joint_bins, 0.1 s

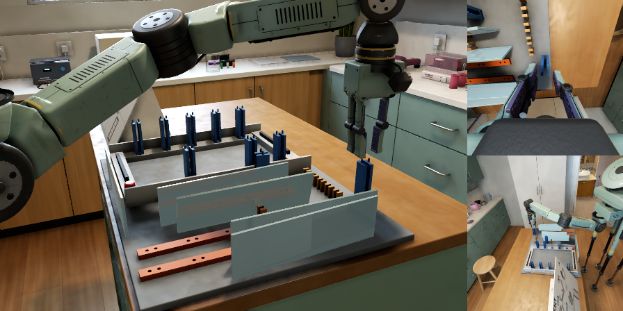R joints -11 113 92 63 68 98 61, 796 -237 137, 0 0 -100, 91 -42 0, 29. Torso joints 619. Base. Camera 149 -623 405, 60 71 -37, 75 -66 -3

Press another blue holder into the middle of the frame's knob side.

128 128 128 128 128 128 128 62 128 128 128 128
